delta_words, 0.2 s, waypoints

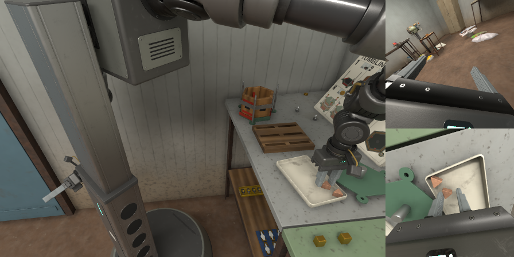R 386 541 461, -1 100 0, -100 -1 -9, 31. L -589 675 542, -68 14 -72, -49 63 60, 110. Base. Camera 1422, -3 57 82, 100 5 0

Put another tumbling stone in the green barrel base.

R right 5 down 3 away 1 L away 1 tipaway 1 tipleft 1 B500500501
